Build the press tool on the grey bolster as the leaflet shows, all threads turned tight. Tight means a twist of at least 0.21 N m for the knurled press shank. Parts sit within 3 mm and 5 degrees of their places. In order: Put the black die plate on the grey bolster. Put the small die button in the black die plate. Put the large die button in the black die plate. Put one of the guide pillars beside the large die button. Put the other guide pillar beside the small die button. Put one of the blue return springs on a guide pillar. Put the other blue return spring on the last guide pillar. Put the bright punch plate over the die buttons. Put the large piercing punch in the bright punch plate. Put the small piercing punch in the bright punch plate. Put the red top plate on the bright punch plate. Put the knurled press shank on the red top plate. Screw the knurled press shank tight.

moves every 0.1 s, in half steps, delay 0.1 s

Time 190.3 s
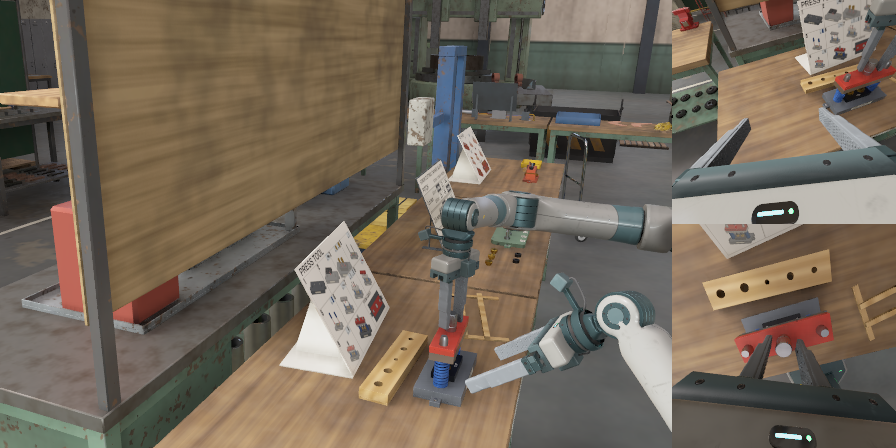C517 R569664582500600500564500577044e622611647 L567644496436562544557500582128e653655416

R504496501499364502500
R503498502499364502500
R502498501500362500500
R502498501500362500500
R503498500500362500500
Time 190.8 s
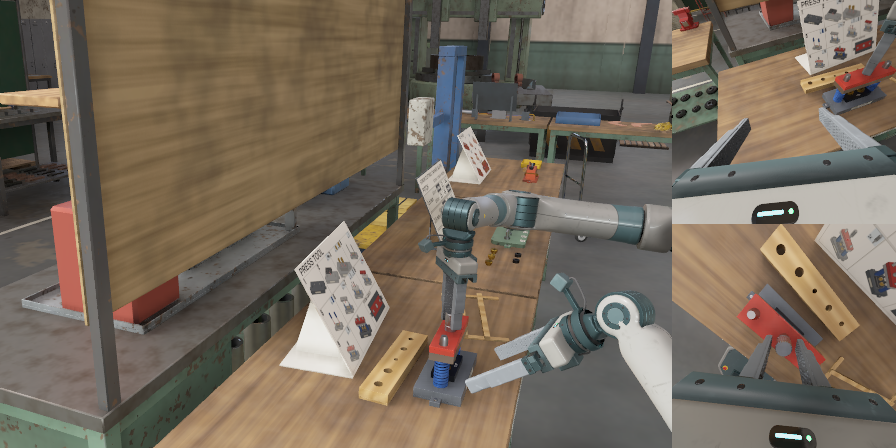C517 R569664582500600500467500594044e622610647 L567644496436562544557500582128e653655416

R503498502500364500500
R503498502500362500500
R503498502500362500500
R502498501500362500500
R502498501500364500500
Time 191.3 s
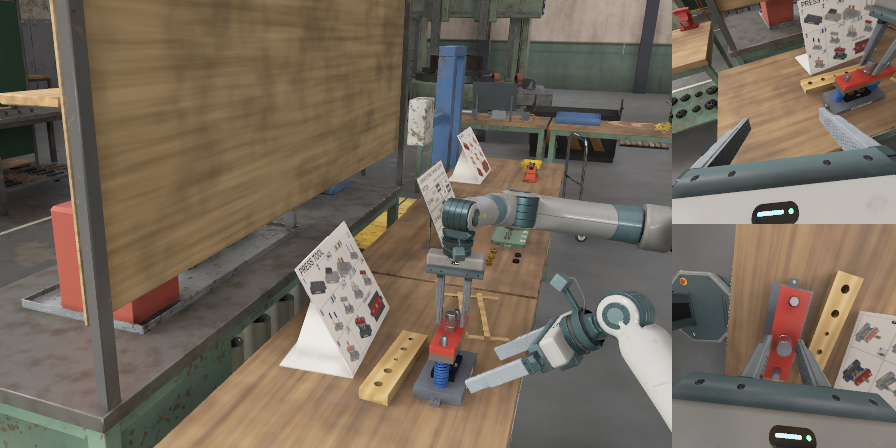C517 R569664582500600500402500520044e622610647 L567644496436562544557500582128e653655416

R502498501500364500500
R504498501500362500500
R504498501500362500500
R503498502500362500500
R502498501500362500500
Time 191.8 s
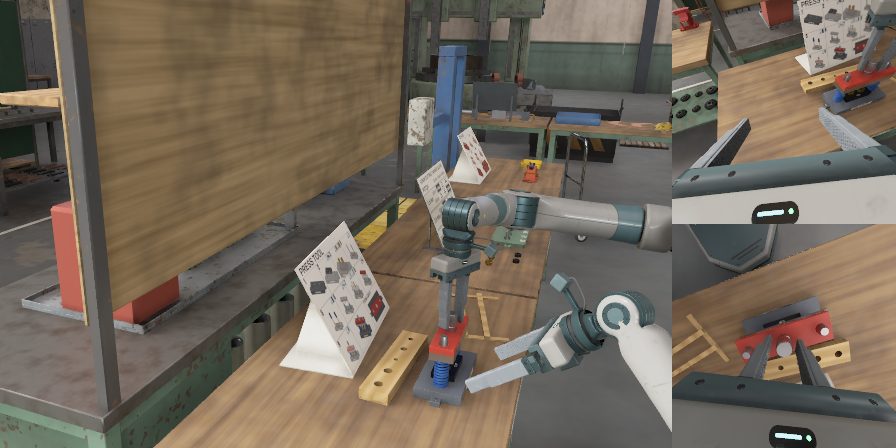C517 R569664582500600500433500426044e622610648 L567644496436562544557500582128e653655416

R502498501500362500500
R502498501500364500500
R503498502500364500500
R503498502500370500500
R503498502500408500500
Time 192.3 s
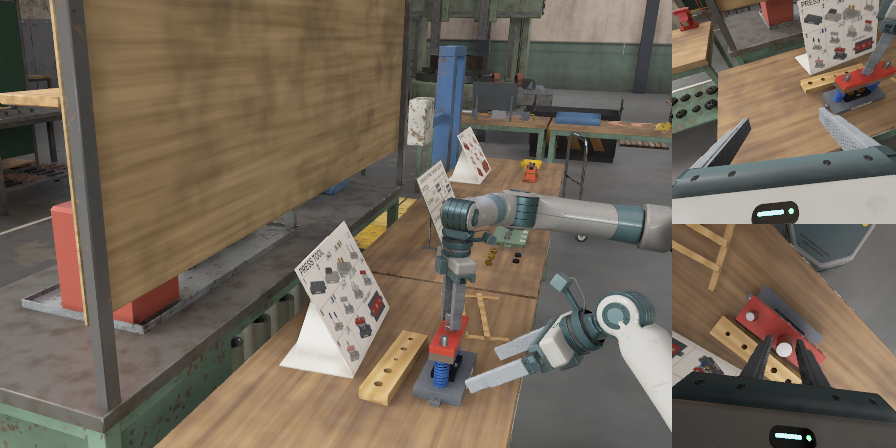C517 R569664582500600500529500404044e622610647 L567644496436562544557500582128e653655416

R502498501500452500500
hold
hold
hold
hold
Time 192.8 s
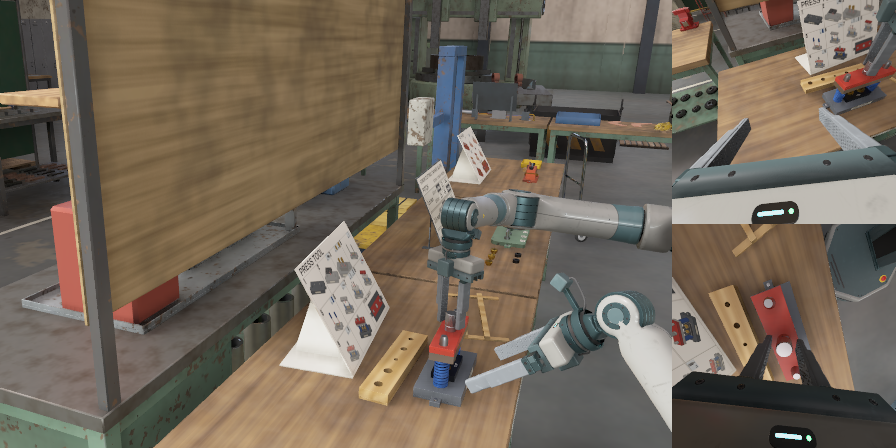C517 R569664582500600500565500424044e622610647 L567644496436562544557500582128e653655416

R503496502500500500460
R503496502500500500460
R504498501500500500468
hold
R502498501500524500500
R502498501500568500500
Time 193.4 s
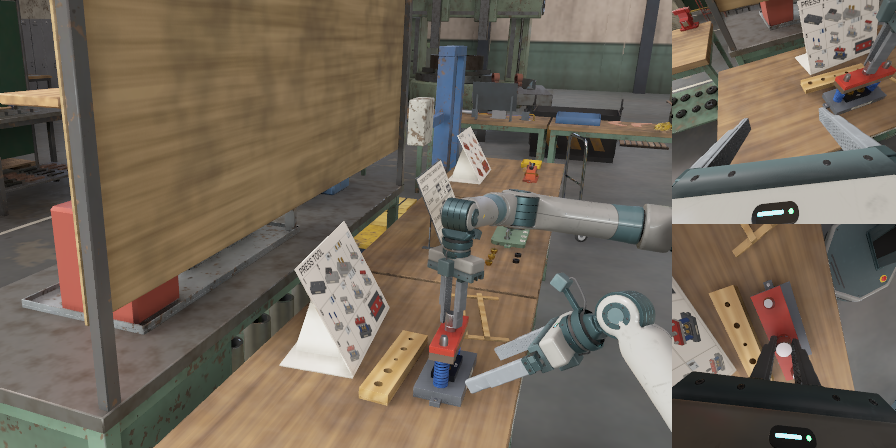C517 R569664582500600500565500424027e622610647 L567644496436562544557500582128e653655416

R502498501500606500500e498508493
R503498502500626500500
R503498502500632500500
R503498502500634500500
R503498502500634500500
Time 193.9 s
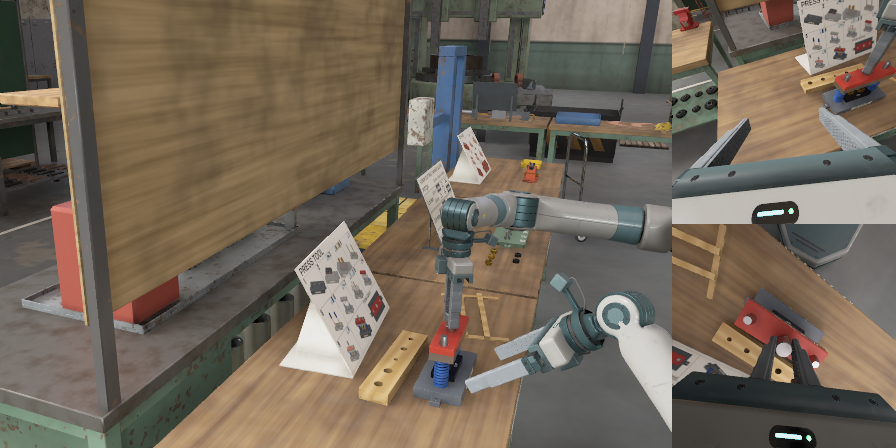C517 R569664582500600500499500400027e622611647 L567644496436562544557500582128e653655416

R503498502500634500500
R503498502500634500500
R503498502500634500500
R503498502500634500500
R503498502500636500500
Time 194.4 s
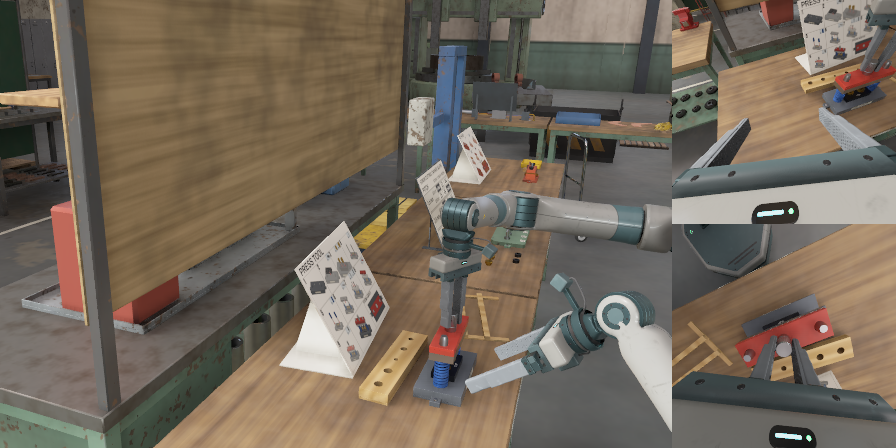C517 R569664582500600500415500447027e622611647 L567644496436562544557500582128e653655416

R503498502500636500500
R503498502500634500500
R503498502500634500500
R503498502500634500500
R503498502500634500500
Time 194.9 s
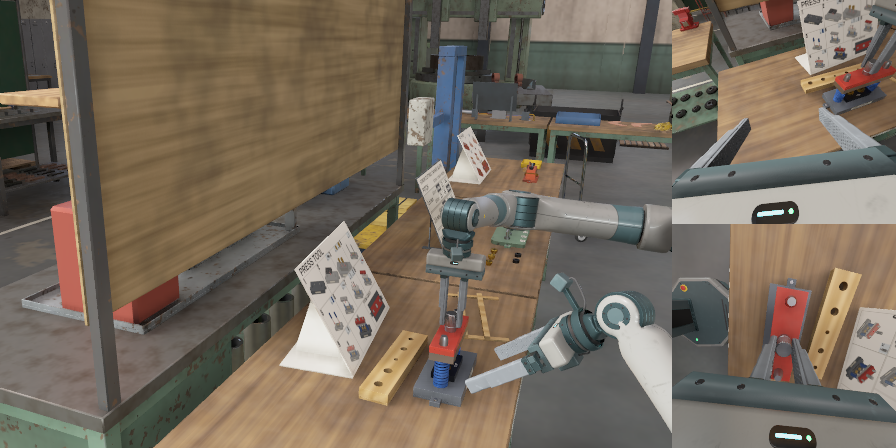C517 R569664582500600500410500544027e622610647 L567644496436562544557500582128e653655416

R503498502500634500500e498508493
R503498502500634500500
R503498502500636500500
R503498502500636500500
R503498502500634500500
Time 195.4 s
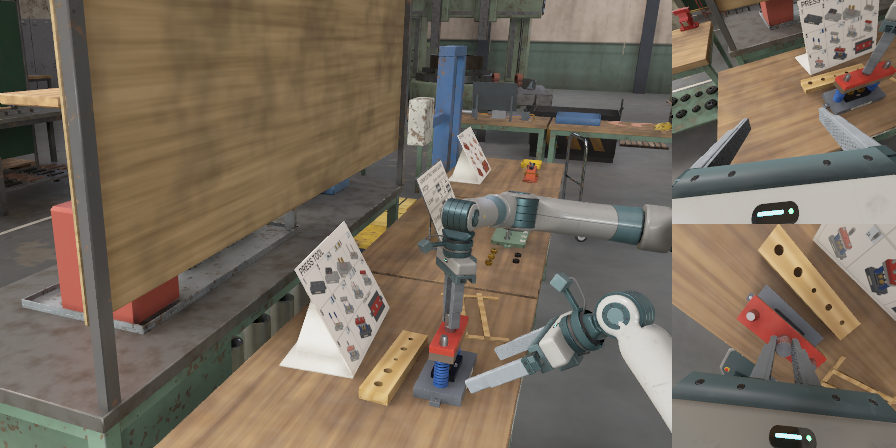C517 R569664582500600500490500599027e622611647 L567644496436562544557500582128e653655416

R503498502500634500500
R503498502500634500500
R503498502500634500500
R503498502500634500500
R503498502500634500500
